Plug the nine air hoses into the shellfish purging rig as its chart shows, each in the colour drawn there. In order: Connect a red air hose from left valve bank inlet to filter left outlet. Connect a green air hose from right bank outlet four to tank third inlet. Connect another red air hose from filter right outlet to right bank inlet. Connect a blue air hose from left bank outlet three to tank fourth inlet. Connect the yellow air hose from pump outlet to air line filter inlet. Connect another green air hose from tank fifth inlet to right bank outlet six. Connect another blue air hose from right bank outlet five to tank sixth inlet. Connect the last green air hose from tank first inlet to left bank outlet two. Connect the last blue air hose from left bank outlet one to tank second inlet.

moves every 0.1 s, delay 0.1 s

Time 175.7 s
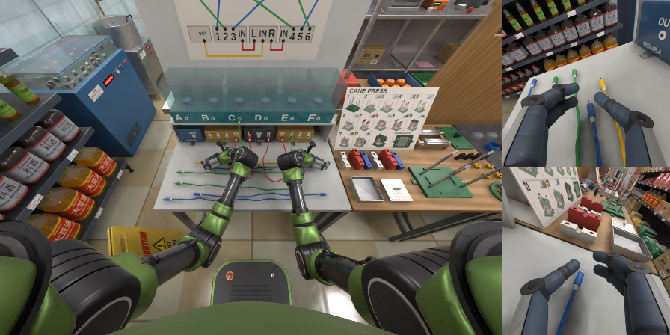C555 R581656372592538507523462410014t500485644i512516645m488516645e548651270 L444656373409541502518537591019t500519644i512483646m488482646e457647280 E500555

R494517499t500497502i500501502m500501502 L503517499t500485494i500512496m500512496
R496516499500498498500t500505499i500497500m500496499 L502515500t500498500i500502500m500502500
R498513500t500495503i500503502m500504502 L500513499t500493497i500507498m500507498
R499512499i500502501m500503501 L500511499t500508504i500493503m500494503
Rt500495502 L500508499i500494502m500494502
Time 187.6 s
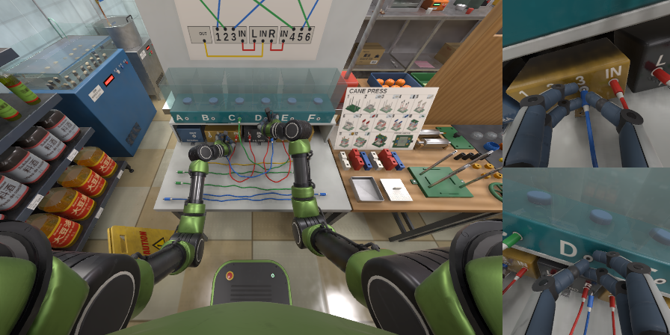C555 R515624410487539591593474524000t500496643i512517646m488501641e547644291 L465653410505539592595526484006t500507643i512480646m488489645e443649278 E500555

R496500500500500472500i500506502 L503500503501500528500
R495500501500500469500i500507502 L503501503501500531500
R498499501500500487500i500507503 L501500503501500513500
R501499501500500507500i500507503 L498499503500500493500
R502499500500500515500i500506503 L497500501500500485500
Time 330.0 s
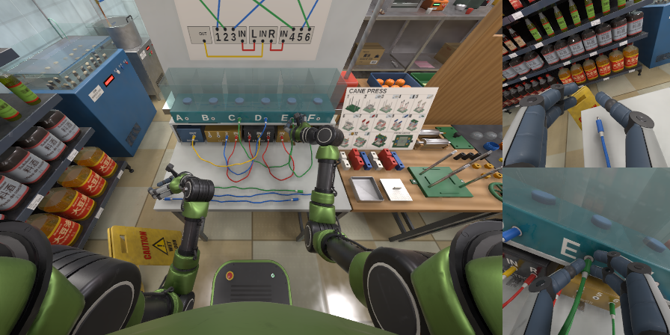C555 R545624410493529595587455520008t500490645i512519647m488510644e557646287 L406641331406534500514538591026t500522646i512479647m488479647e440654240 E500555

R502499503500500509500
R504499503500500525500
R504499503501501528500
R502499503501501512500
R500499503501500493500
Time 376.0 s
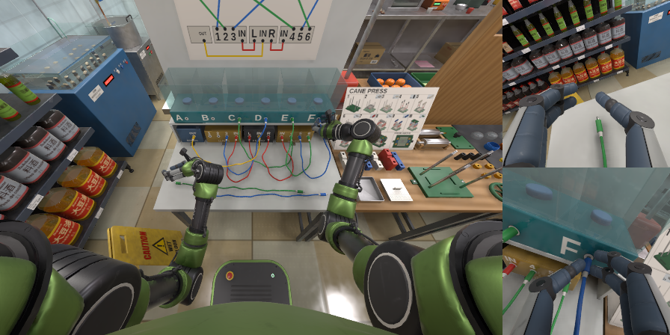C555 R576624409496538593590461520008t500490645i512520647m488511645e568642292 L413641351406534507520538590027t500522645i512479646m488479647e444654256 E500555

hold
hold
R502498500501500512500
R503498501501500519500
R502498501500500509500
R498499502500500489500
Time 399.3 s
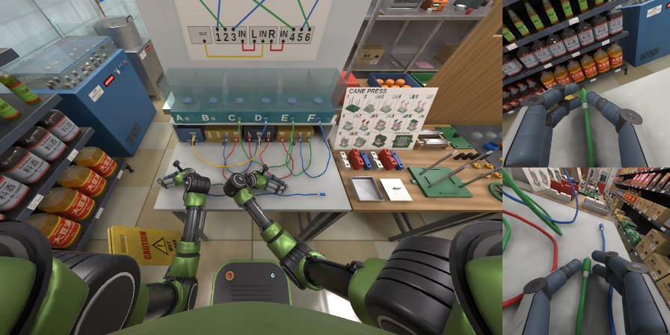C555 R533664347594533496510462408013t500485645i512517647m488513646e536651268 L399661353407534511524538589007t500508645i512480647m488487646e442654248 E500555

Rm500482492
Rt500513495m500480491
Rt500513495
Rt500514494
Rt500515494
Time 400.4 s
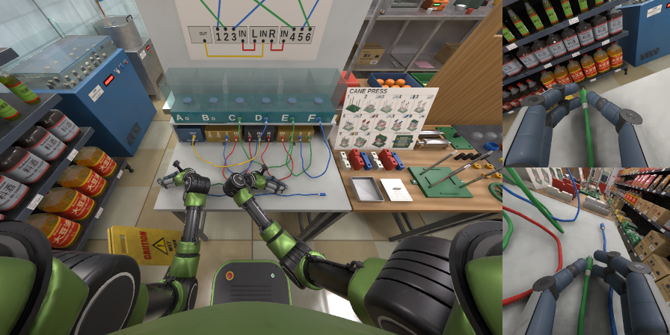C555 R532664347594533496511460409006t500493646i512519647m488513646e536651267 L399661353407534511524538589007t500508645i512480647m488487646e442654247 E500555

R502492494 L501488497
R502484493 L501482493
R502476492 L501480489
R504469488500497500500m500479491 L503479479
R507466484500494500500t500516494m500480491 L507480472500501500500
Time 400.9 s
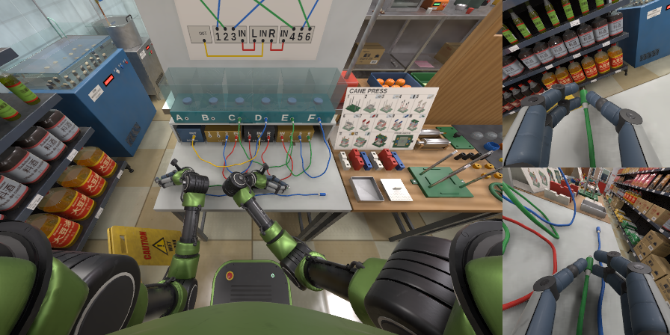C555 R532659345594534496511460409006t500493646i512519647m488513646e537651267 L399655351407534511524538589007t500508645i512480647m488487646e442654246 E500555

R512471484500490500500 L516483470500502500500
R516480485500488500500m500480491 L523486473500502500500
R516490489500489500500 L524491480500502500500
R513495493500491500500 L519494486
R508498497 L511497492
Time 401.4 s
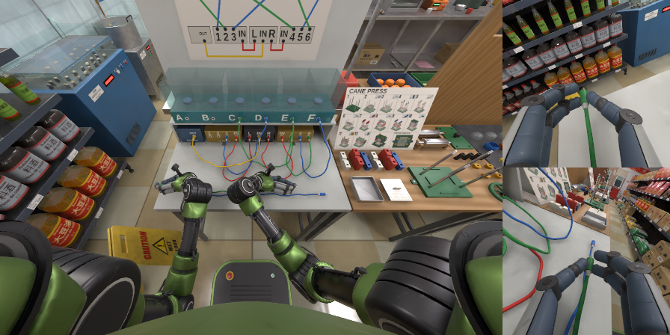C555 R537649340593535510524461411005t500495647i512519647m488514646e543653259 L406649340407534514527538589008t500508645i512480647m488487646e440654238 E500555

hold
hold
hold
R495496501500497500500 L501495503500503500500
R488491504500493500500 L502491506500507500500
R478484509501487500500 L503484511500512500500
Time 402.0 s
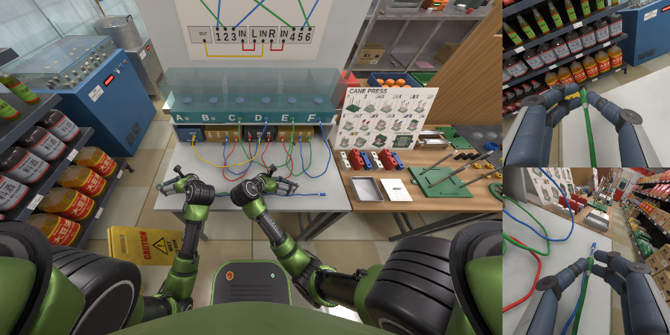C555 R539649339593534513527460412005t500495647i512519647m488514646e545654256 L408649339407534514527538588008t500508645i512480647m488487646e440653236 E500555

R470479513501483500500 L504479515500516501500
R461477515500479500500 L505474520500519501500
R455477516500478500500 L506473523500521501500
R450480515500477500500 L506474525501522500500
R448483515500477500500 L507477526501523500500
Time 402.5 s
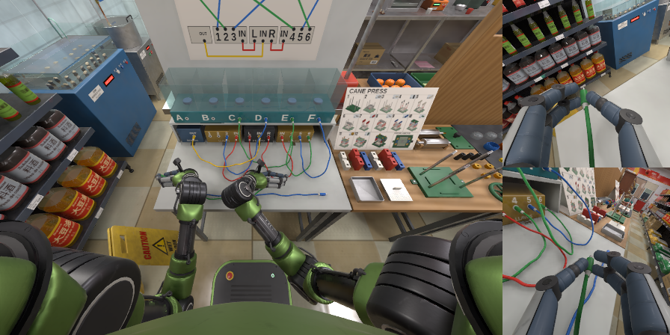C555 R525641345587534536548460421005t500495647i512519647m488514647e541653259 L410640347412534535546538580008t500508645i512480647m488487646e440654237 E500555

R446487514500476500500 L507479527501523500500
R444490515500476500500 L507480528500523501500
R443494515500476500500 L507482529500522501500
R442497517500476500500 L507484530500522500500
R443501518500476500500 L507486530500523500500
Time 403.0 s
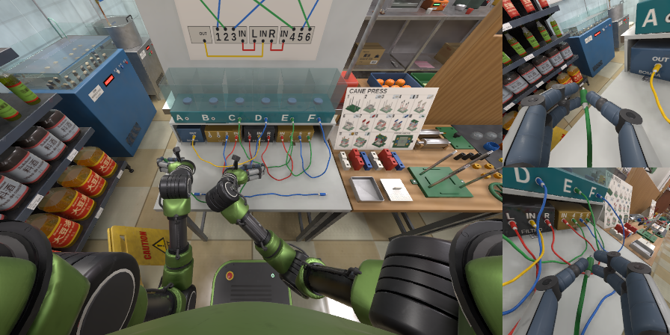C555 R501635353570534563571460442005t500495647i512519647m488514647e535651262 L413632359428533561570539560008t500508645i512480647m488487646e442654243 E500555

R444503520501476501500 L507487530500523500500
R446506522501476501500 L507488530500523500500
R449508524500476501500 L507489530500522500500
R452511528500476500500 L507491530500523500500
R455513532500476500500 L507492530500523501500
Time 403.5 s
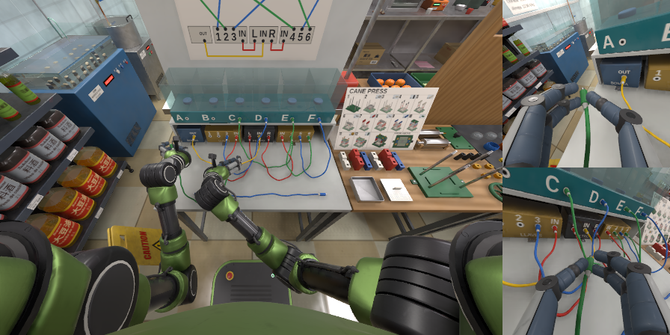C555 R477637362544534583587460470005t500495647i512519647m488514647e530650265 L416626373452533581586539534008t500508645i512480647m488487646e441654255 E500555

R460516536500476500500 L506493529500523501500
R465518541500476500500 L505494529500522500500
R471520546500477501500 L505495528500522500500
R476522551500479501500 L505496528500522500500
R483522554500485501500 L505496529500520500500
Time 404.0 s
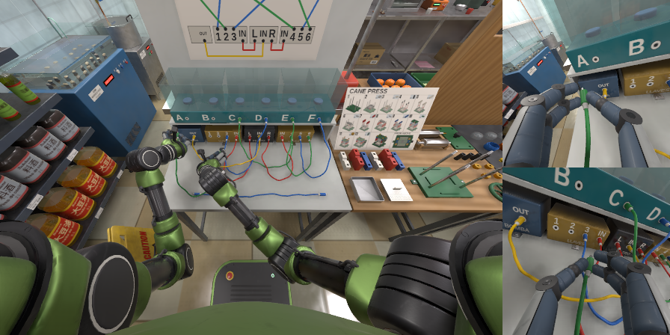C555 R458644378514534593591460501005t500495647i512519647m488514647e527647272 L419624386481533592592539505008t500508645i512480647m488487646e435651269 E500555

R489522553500491500500 L505497531500516500500
R495518546 L504499530500510500500
R498514537 L504501528
R501509528 L503503524
R502507521 L502503519
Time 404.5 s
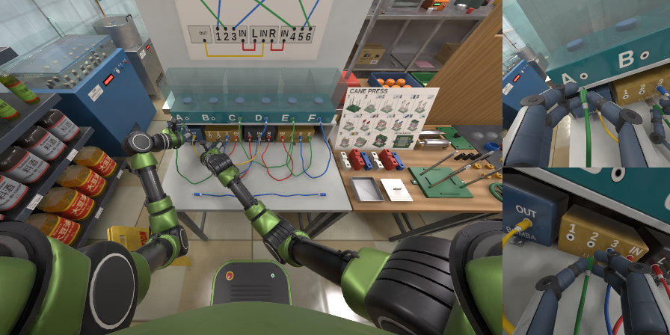C555 R452652399501534594591460513005t500495647i512519647m488514647e523642283 L421624399501533594591539485008t500508645i512480647m488487646e430647282 E500555

R502504513 L501503512
R501502506
hold
hold
hold
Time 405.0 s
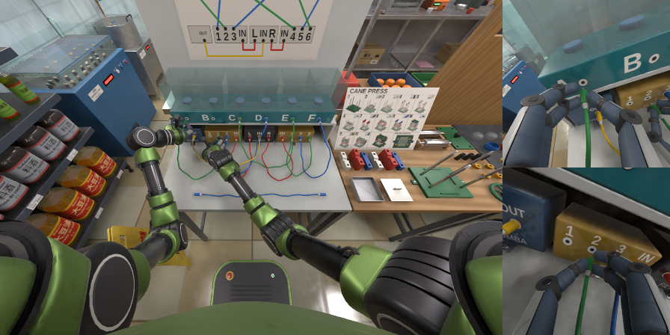C555 R452655405501534594591460513005t500495647i512519647m488514647e521639287 L422625405501533594591539485008t500508645i512480647m488487646e429645285 E500555

hold
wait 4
R501498500500499502500 L501498500500500498500
R502497501500498504500 L501498502500500496500
R502496502499497507500 L501497504499499494500
R503495503499496509500 L501497505499499492500
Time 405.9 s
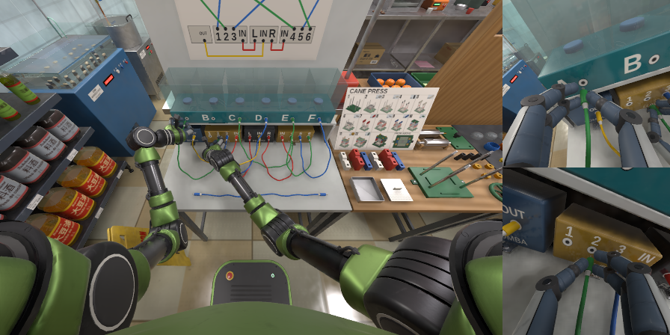C555 R453654405500534594591462514005t500495647i512519647m488514647e522640287 L422625405502533594591538485008t500508645i512480647m488487646e429645286 E500555

R502495503499497509500 L501497504499499493500
R502495503499497508500 L501498503499500493500
R502496504499498510500 L501498504499500491500
R502498505500499510500 L500498505500500490500
R501500504500500498500 L501499506500500502500
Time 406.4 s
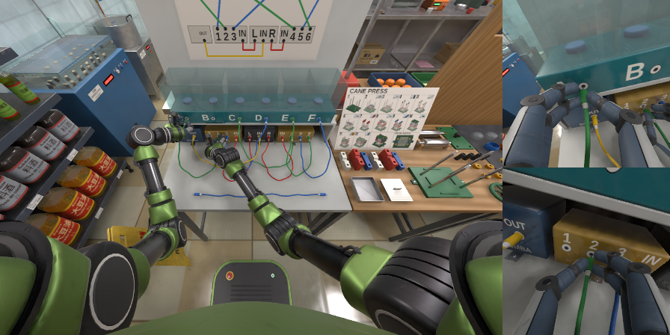C555 R453653407491535593594473519005t500495647i512519647m488514647e524640288 L422625407505535594595527485008t500508645i512480647m488487646e428644287 E500555

R500501503500500481500 L503500505500500518500
R498500502500500468500 L504500504500500532500
R498500502500500467500 L504501504501500534500
R500500502500500487500 L502500504501500514500
R503499502500500511500 L499499504500500490500
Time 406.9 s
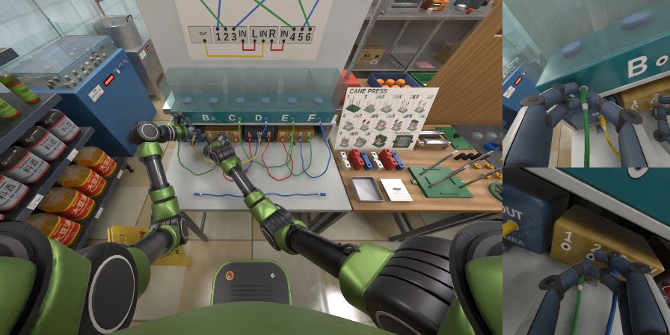C555 R452653409499536593586452519000t500501644i512519647m488506643e520637292 L422625409497535594587548485007t500508645i512480647m488487646e430643290 E500555

R505499501500500529500 L497498504500500471500
R505498501500500533500 L497498504500500468500
R503499501500500514500 L499499504500500487500
R500499501500500490500 L501500504500500511500
R497501500500500471500 L504501504501500529500
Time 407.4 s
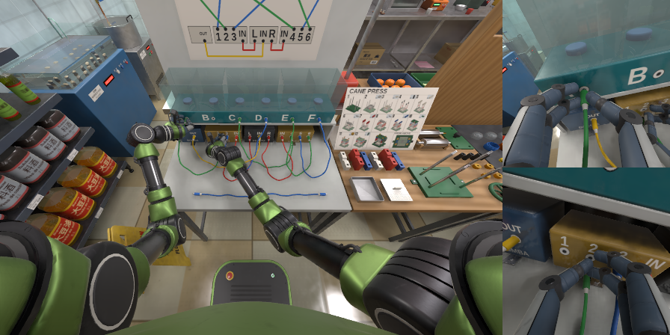C555 R453653410490535593595475519000t500501644i512519647m488506643e524639290 L421624410505535594596525485007t500508644i512480647m488488646e427643290 E500555

R497501500500500469500 L504501504501500531500
R500500500500500487500 L502500504501500513500
R503499500500501508500 L500499503500500492500
R504499498499501516500 L499498502500500485500
R503498497 L500499500
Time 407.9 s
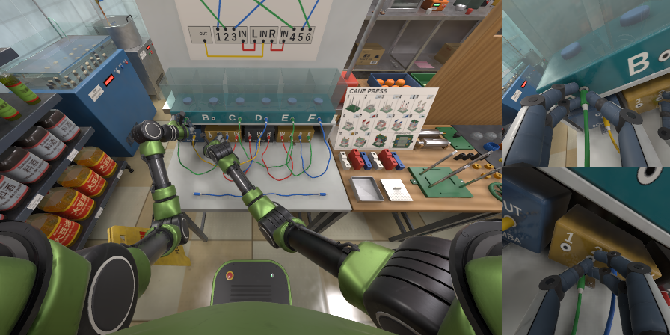C555 R453653410499536593586452520000t500501644i512519647m488506643e520636293 L422625410497535594587548485007t500508644i512480647m488488646e430643291 E500555

R501498497
hold
hold
hold
L501499501
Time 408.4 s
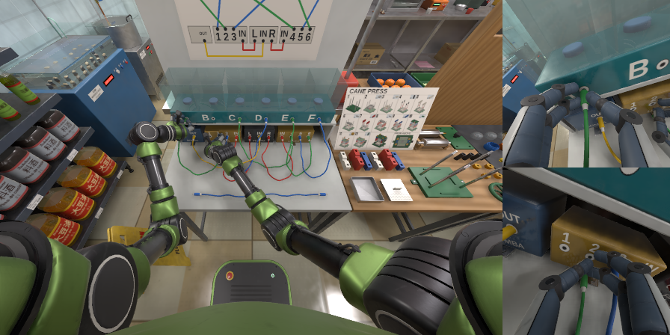C555 R453653409496536593590461519000t500501644i512519647m488506643e521638291 L422625409500535594591539485007t500508644i512480647m488487646e429643290 E500555

R501499499
L501499500t500495498m500510496
Lt500499500m500501500
Lt500501500i500498500m500499500
Lt500503500i500497500m500498500
L501500499502500500500i500498500m500498500
L500501496505500500500i500501500
L500502493509500500500i500504500
L500502490513500500500i500505500
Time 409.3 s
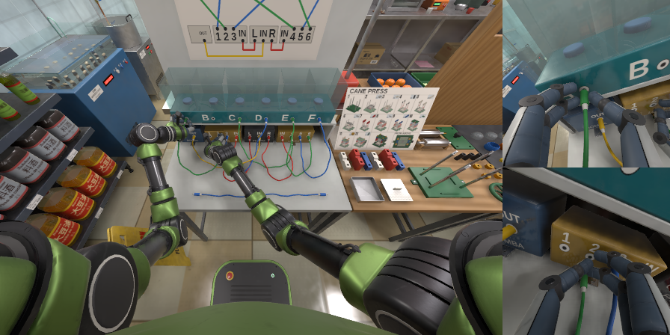C555 R453653409496536593590461519000t500501644i512519647m488506643e522638290 L422625409500532595591540486013t500512645i512479647m488484647e429644288 E500555

L500502490515500500500
L500502491513500500500
L499502493510500500500
Lt500503500
Lt500505500
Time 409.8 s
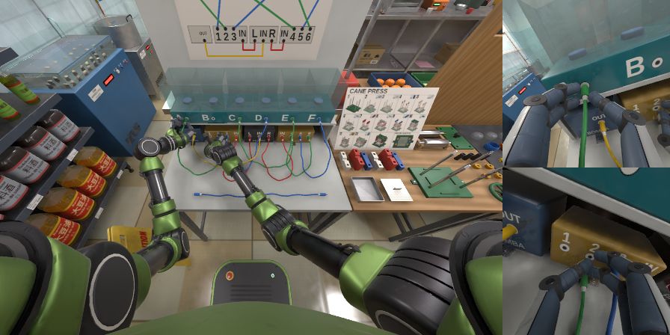C555 R453653409496536593590461519000t500501644i512519647m488506643e522638291 L421626406500515599591541493011t500512645i512483647m488484647e431648279 E500555

hold
Lt500503501
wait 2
L501498500
L501497500
hold
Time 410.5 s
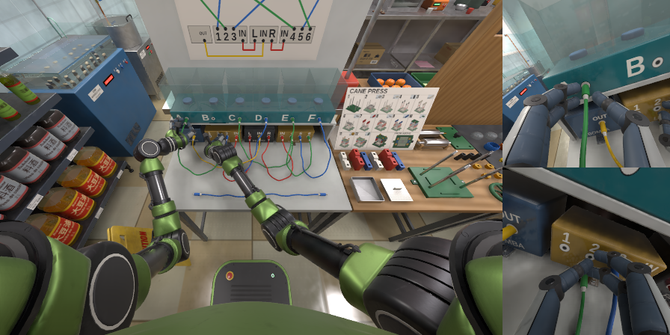C555 R453653409496536593590461519000t500501644i512519647m488506643e522638291 L421626406500514599591541494017t500517646i512483647m488484647e431648278 E500555

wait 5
L501498499
hold
hold
Lt500487498i500497500m500515495
hold
Lt500490498i500498500
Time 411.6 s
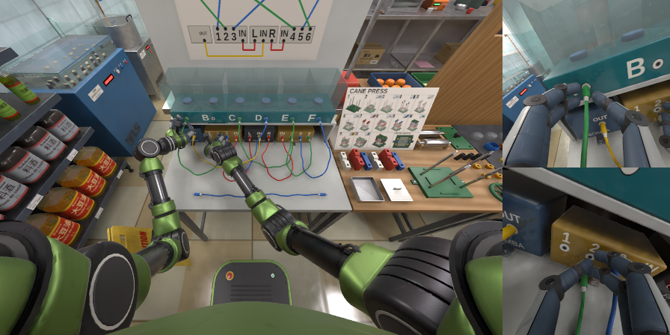C555 R453653409496536593590461519000t500501644i512519647m488506643e522638291 L421625406500514599591541494013t500515645i512483647m488487646e431648279 E500555

Lt500490497m500513495
Lt500488496m500519491
Lm500520489
Lm500520489
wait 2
L502499500498497500500
L503498501496495499500
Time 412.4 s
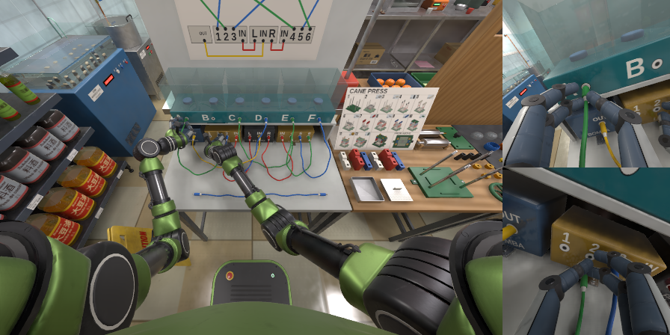C555 R453653409496536593590461519000t500501644i512519647m488506643e521638291 L421625406501514599591541494006t500509646i512481647m488492645e431648279 E500555

L502498502496495495500
L501498503498497491500
L500499507500499496500
L500501512500499504500
L500501518500500508500m500510495
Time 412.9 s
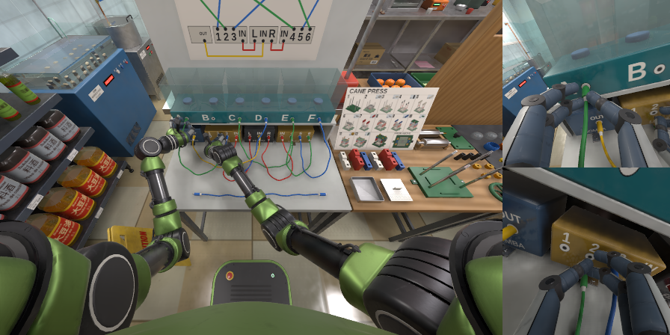C555 R453653409496536593590461519000t500501644i512519647m488506643e521638291 L421625406497518598594535496005t500509646i512481647m488492645e431648280 E500555

L500502524m500516491
L499502524m500521489
L499502519501499501500m500520489
L500502509m500520491
R500502503500500500500 L501501500
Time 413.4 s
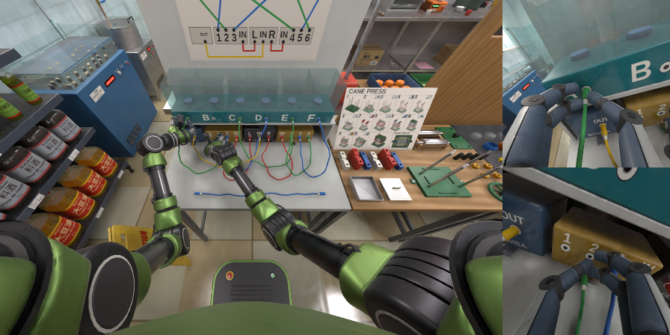C554 R453652410496536593590461519000t500501644i512519647m488506643e521638293 L421625411496518598591541496007t500510646i512481647m488491643e431647285 E500555

L501500495
L501500491
R501499499 L501499492
hold
hold
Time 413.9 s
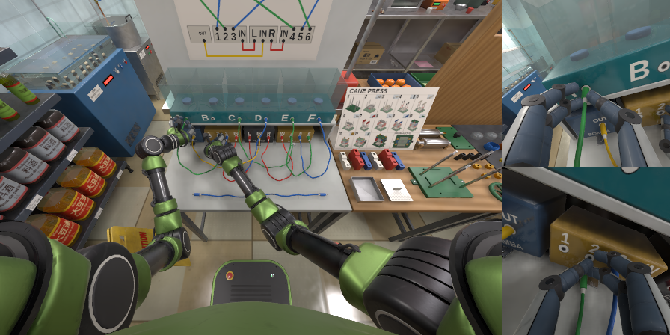C555 R453653409496536593590461519000t500501644i512519647m488506643e521638290 L421625407495517598591541497007t500509646i512481647m488490644e432648279 E500555

L501499495m500520489
hold
hold
Lt500490496
hold
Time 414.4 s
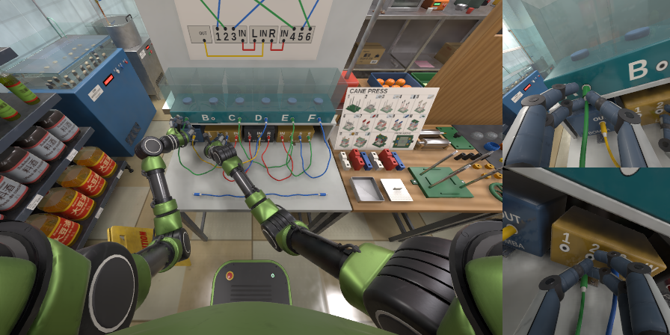C555 R453653408496536593590461519000t500501644i512519647m488506643e521638290 L421625406495517598591541497005t500508646i512481647m488493644e432648279 E500555

Lt500505499i500504500m500493502
Lt500512499i500503500m500489503
Lt500513499m500487503
Lt500508500m500493502
Lt500501500m500499500
Lt500498501
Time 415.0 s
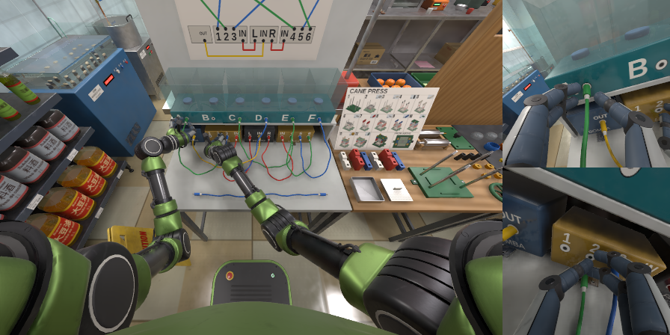C555 R453653409496536593590461519000t500501644i512519647m488506643e521638291 L421625406495517598591541497021t500520645i512484647m488481647e432648279 E500555

hold
Lm500501500
Lt500499500m500501500
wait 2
R501497494t500481501i500497500m500510503 L501499502t500504500i500495500m500496500
R501495489t500476501i500502500m500516503 L501499504
R501491480 L501499504
R501488474 L501499501
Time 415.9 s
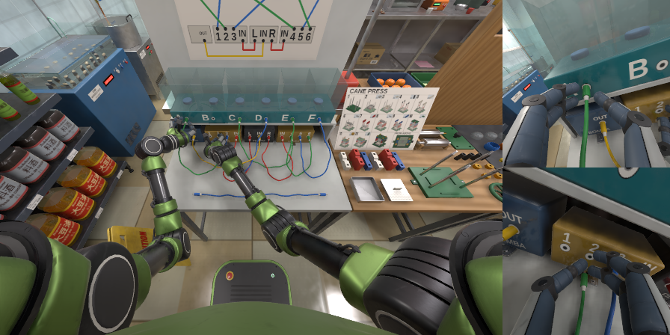C555 R453653407496536593590461519010t500488645i512518647m488512645e522639290 L421625407495517598591541497023t500521646i512480647m488481647e432648279 E500555

R501485466t500497500m500503500 L501497496
R501483461 L501494492
R501482457 L501489484
R501481456 L501485475
R501480455 L501486463499500500500
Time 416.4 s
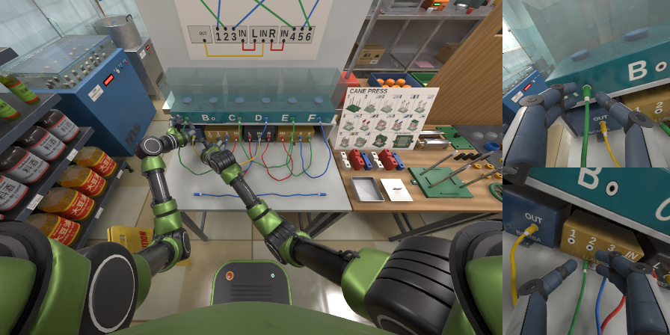C555 R453647394496536593590461519026t500478645i512521647m488521646e525643281 L421624405495517598591541497026t500522646i512479647m488479647e432648279 E500555

R503481457 L501488452
R515484468 L500492441498501500500
R528488481 L504495437498501500500
R540495494 L519505451495501500500
R546502502 L538517473492502499500
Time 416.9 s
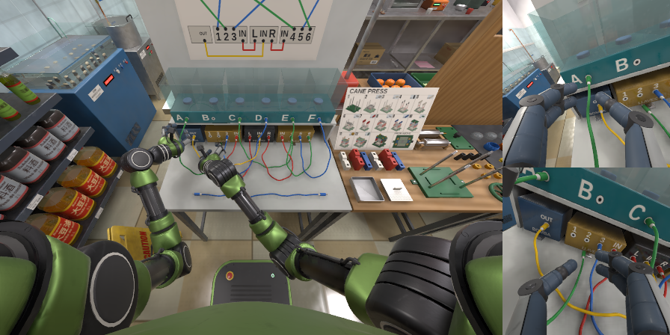C555 R457640378496536593590461519026t500478645i512521647m488521646e529648273 L421619385496519598591541496026t500522646i512479647m488479647e435652267 E500555

R546508508 L551530495491502499500
R545512513 L553539509491502499500
R541515518 L550544519492502499500
R537518523 L546544527493502499500
R531519528 L541543536494502499500
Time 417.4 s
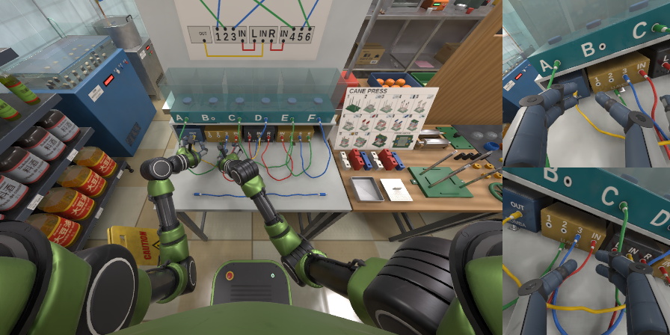C555 R475643382496536593590461519026t500478645i512521647m488521646e538651269 L439632382498531595591539489026t500522646i512479647m488479647e440654259 E500555

R526520531 L535541543494501500500
R519518531 L527536549495501500500
R513515528 L521530550496501500500
R508511521 L514522543497501499500
R505508515 L508514532497501499500
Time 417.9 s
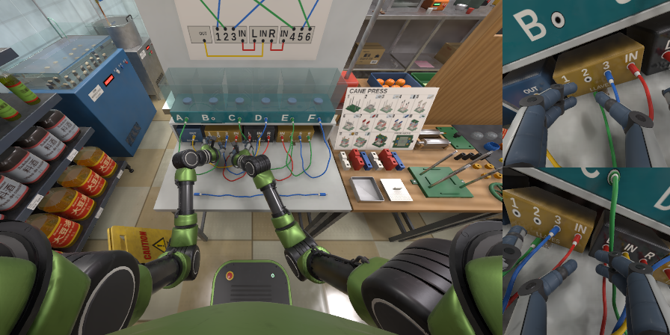C555 R485651395496536593590461519026t500478645i512521647m488521646e540650272 L453649400500538592591538484026t500522646i512479647m488479647e441651270 E500555

L504506518
L501502508
R501500500
Lt500501500
hold
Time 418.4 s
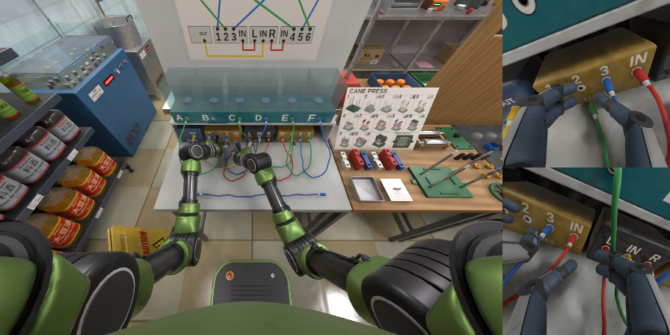C555 R486653399496536593590461519026t500478645i512521647m488521646e540650275 L456653408502541591591536482026t500522646i512479647m488479647e441649278 E500555

hold
L500499501t500501500
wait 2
L500507501501499501500t500499500i500501500m500501500
L500514501t500492498i500507498m500507498
L500520500t500497501i500504500m500504500
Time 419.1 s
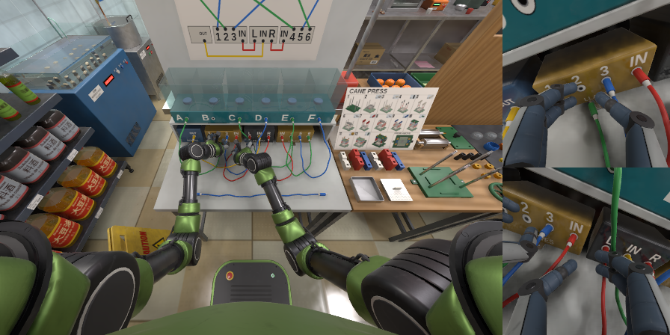C555 R487653399496536593590461519026t500478645i512521647m488521646e540649275 L456653408502541591591536482026t500522645i512479647m488479647e441649278 E500555

L499522500t500495498i500506498m500506498
L499522499t500486494i500513495m500513495
L499520499500499501500t500504502i500500501m500500501
L500517499t500509504i500496502m500496502
L500513499t500514506
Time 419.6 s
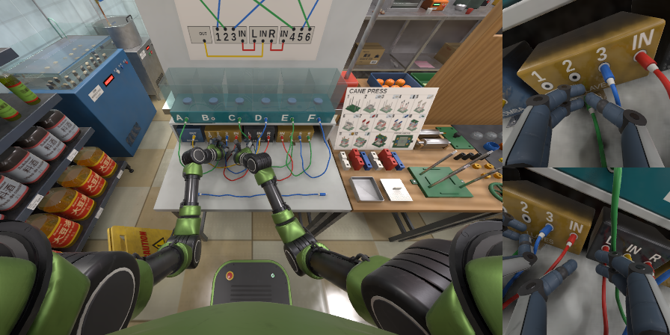C555 R487653399496536593590461519026t500478645i512521647m488521646e540649275 L456661409501541591592536483000t500507641i512490644m488490644e441650276 E500555

L500510499t500510504
Lt500509503
hold
Lt500510502
hold
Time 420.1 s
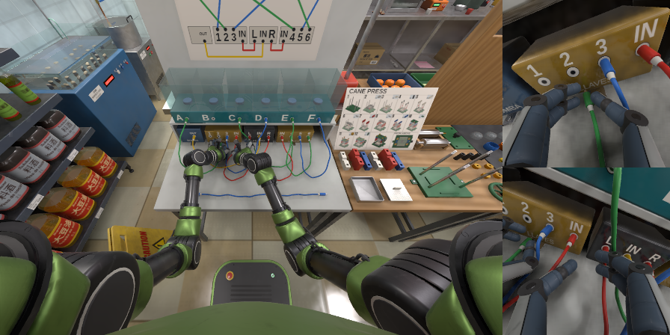C555 R487653399496536593590461519026t500478645i512521647m488521646e540649275 L456663409501540592592536483014t500515645i512484646m488484646e441650276 E500555

Lt500501500i500497500m500510499
Lt500489498m500517494
Lt500481494
Lm500515492
Lm500519490
Lt500491496m500521489
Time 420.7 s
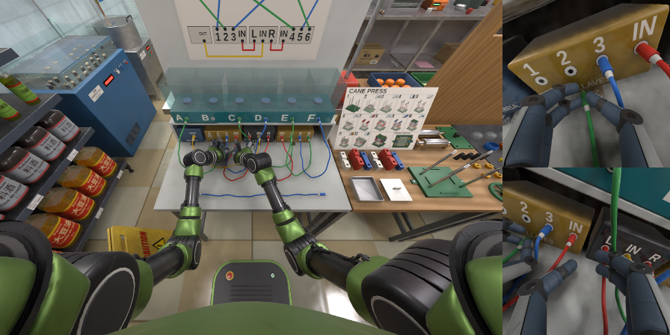C555 R486653399496536593590461519026t500478645i512521647m488521646e540649275 L456663409501540592592536483005t500506643i512481646m488488646e441650276 E500555

hold
Lm500521490
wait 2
L498499499
L498493500
L495488500
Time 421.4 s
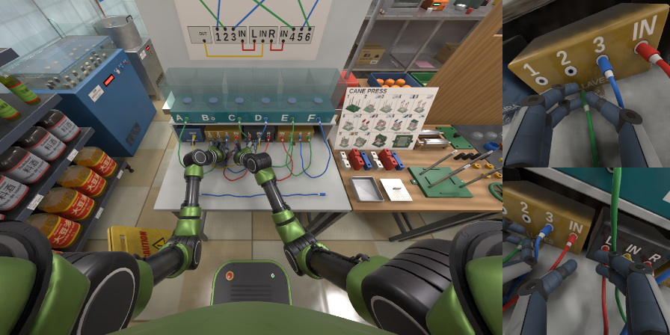C555 R486653399496536593590461519026t500478645i512521647m488521646e540649275 L456663409501540591591537483005t500507644i512481646m488489646e441650276 E500555

L492486500m500518491
L486489500t500493497m500513493
L482493500
L483501499
L487507498
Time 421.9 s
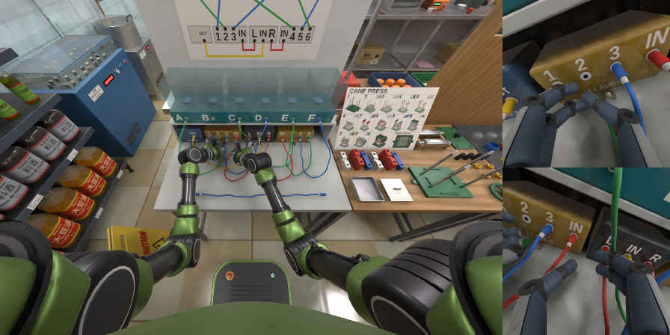C555 R487653399496536593590461519026t500478645i512521647m488521646e540649275 L451659409501540591591537483000t500502642i512481646m488498642e440650277 E500555

L493511498
L496511499
L498508499
hold
hold
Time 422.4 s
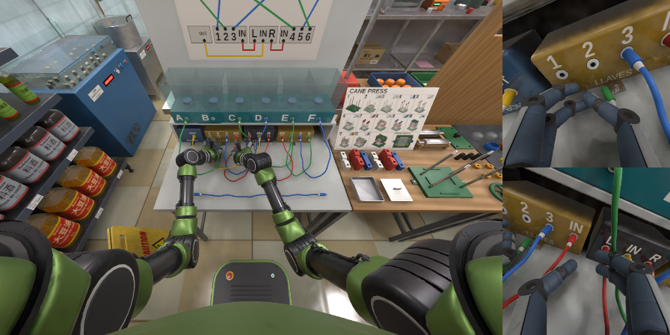C555 R487653399496536593590461519026t500478645i512521647m488521646e540649275 L448663409500540592591537483000t500502642i512481646m488498642e439650276 E500555

hold
hold
hold
hold
hold
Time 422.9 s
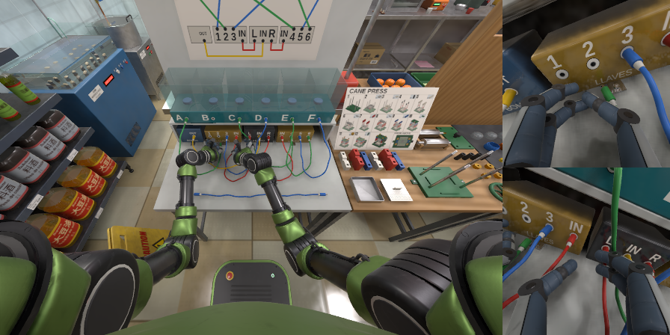C555 R487653399496536593590461519026t500478645i512521647m488521646e540649275 L448663409500540592591537483000t500502642i512481646m488498642e439650276 E500555

hold
hold
hold
hold
hold
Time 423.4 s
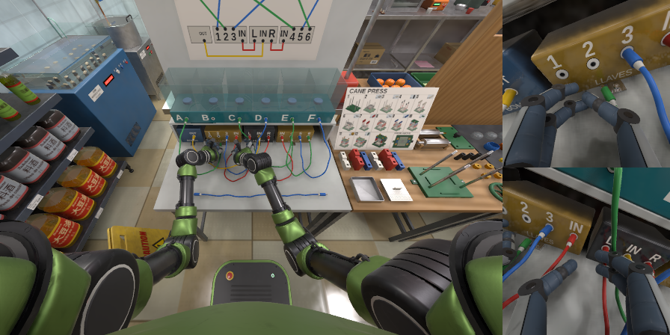C555 R487653399496536593590461519026t500478645i512521647m488521646e540649275 L448663409500540592591537483000t500502642i512481646m488498642e439650276 E500555

hold
hold
hold
Ri500501499
hold
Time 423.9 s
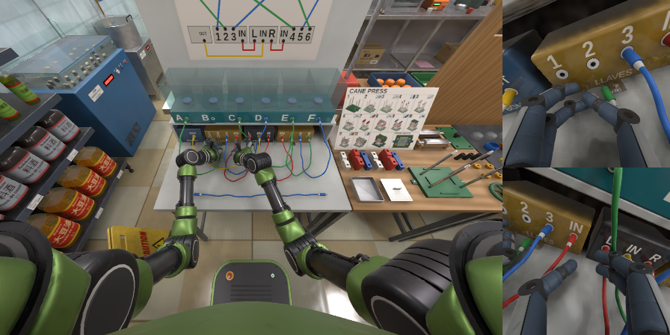C555 R487653399496536593590461519026t500478645i512521647m488521646e540649275 L448663409500540592591537483000t500502642i512481646m488498642e439650276 E500555

hold
Ri500501500 Lt500497498i500503500m500507496
L501496498t500515503m500486504
Ri500500501 L501492497
L501487496
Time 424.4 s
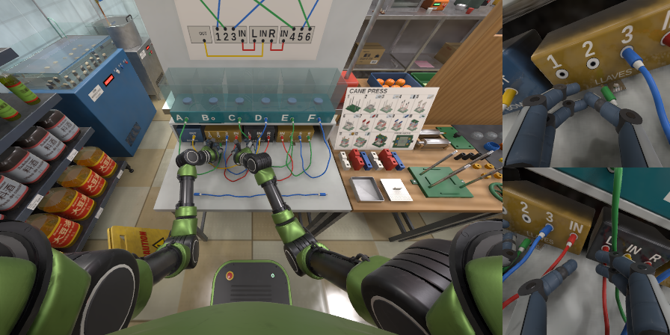C555 R487653399496536593590461519026t500478645i512521646m488521646e540649275 L448663408500540591591537483004t500509643i512483646m488493644e439650276 E500555

Ri500500501 L502486495t500505501m500494502
L505487495500499500500t500502501
L508490495
L511494495500499500500
L513497495500499500500
